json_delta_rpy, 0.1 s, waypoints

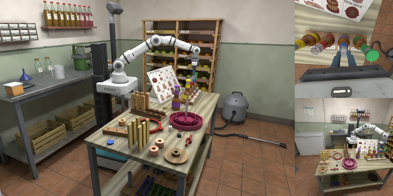R 718 236 219, 0 0 -100, -5 100 0, 21. Base. Camera 902 -1566 647, -32 88 -35, 94 34 0

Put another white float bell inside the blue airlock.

{"arm": {"position": {"x": 0.0, "y": 0.0, "z": -2.0}, "rotation": {"roll": 0.5, "pitch": 0.1, "yaw": 0.0}, "grip": 0.27}}
